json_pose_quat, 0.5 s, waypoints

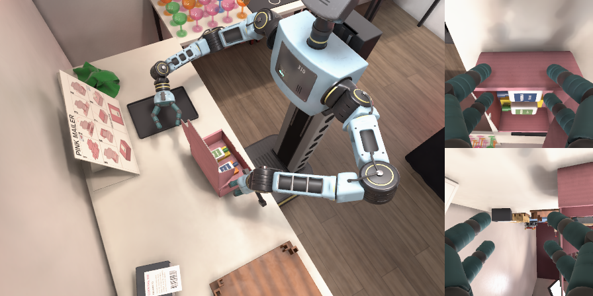R 574 -166 942, 29 82 -49, -94 34 0, 58, tips 18 -37 131, 19 38 131, -19 38 131, -19 -37 131. L 439 197 910, -1 -39 -92, 100 0 -1, 57, tips 19 37 131, 19 -37 131, -19 -38 131, -19 37 131. Base. Camera 723 494 1886, -26 -42 -87, -86 50 2
{"right": {"position": [0.574, -0.166, 0.942], "rotation": [0.411, -0.496, 0.708, 0.291], "gripper": 0.058, "thumb": [0.018, -0.037, 0.131], "index": [0.019, 0.038, 0.131], "middle": [-0.019, 0.038, 0.131], "ring": [-0.019, -0.037, 0.131]}, "left": {"position": [0.439, 0.197, 0.910], "rotation": [0.139, 0.694, 0.692, -0.144], "gripper": 0.057, "thumb": [0.019, 0.037, 0.131], "index": [0.019, -0.037, 0.131], "middle": [-0.019, -0.038, 0.131], "ring": [-0.019, 0.037, 0.131]}, "base": [0.000, 0.000, 0.000]}

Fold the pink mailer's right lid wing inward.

{"right": {"position": [0.588, -0.166, 0.944], "rotation": [0.415, -0.482, 0.719, 0.279], "thumb": [0.018, -0.038, 0.131], "index": [0.019, 0.037, 0.131], "middle": [-0.019, 0.038, 0.132]}, "left": {"position": [0.435, 0.192, 0.899], "rotation": [0.104, 0.700, 0.698, -0.106], "thumb": [0.019, 0.038, 0.131], "middle": [-0.019, -0.037, 0.131]}}
